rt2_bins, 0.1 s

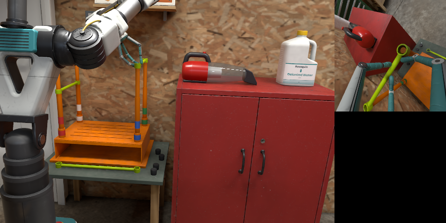R 621 -294 985, 2 -67 -74, 2 74 -67, 40, tips 0 -1 195, 32 22 187, -33 23 187. Base. Camera -821 -520 1154, 96 6 -28, 7 -100 3

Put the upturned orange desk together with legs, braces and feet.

0 128 128 122 128 128 128 195 128 128 128 128 128 128 128 128 128 128 128 128
